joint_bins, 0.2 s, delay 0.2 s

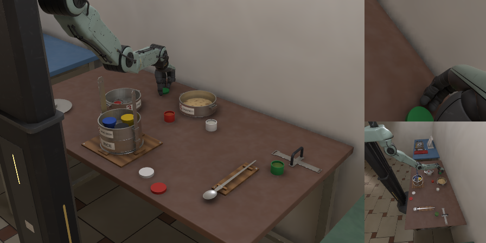R joints -17 37 43 6 -43 -9, 758 246 19, -1 0 -100, 92 40 -1, 60, tips 20 16 149, 30 95 150, 8 96 150, -13 48 80. Torso joints 713. Base. Camera -752 -1170 999, 66 57 -49, 64 -76 -2

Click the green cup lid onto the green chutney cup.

128 128 128 128 128 128 110 128 130 128 128 126 128 128 126 128 128 128 128 128 128 128 128
